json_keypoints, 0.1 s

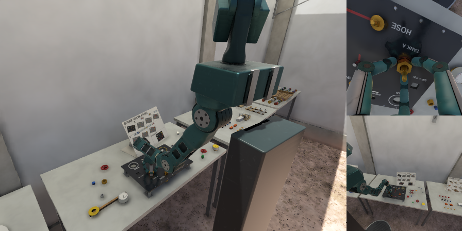R 507 -6 83, -1 1 -100, -2 100 1, 38, tips 0 -27 153, 23 13 153, -23 14 153. Base. Camera -294 442 899, 73 -55 -42, -59 -81 4
{"arm": {"points": [508.2, -6.4, 202.7, 507.7, -34.3, 82.5, 506.8, 23.2, 83.0], "thumb": [0.0, -27.2, 152.6], "index": [23.3, 13.5, 152.5], "middle": [-23.5, 13.6, 152.6]}, "base": [0.0, 0.0, 0.000]}

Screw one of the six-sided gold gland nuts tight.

{"arm": {"points": [506.7, -7.3, 201.7, 520.9, -32.3, 81.5, 492.0, 19.0, 81.8], "thumb": [0.0, -27.7, 152.5], "index": [23.9, 14.1, 152.5], "middle": [-23.3, 13.7, 152.5]}}
